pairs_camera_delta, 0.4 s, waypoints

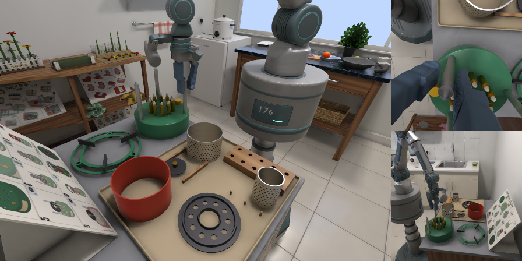R -51 -150 716, -2 82 57, -84 29 -46, 25. Base. Camera 454, 2 -83 -56

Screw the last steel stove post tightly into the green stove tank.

position x=+10 y=+3 z=-4 rotation rx=+0.8 ry=-45.7 rz=-31.0 | base forward=+0 left=+1 turn_left=+0.0
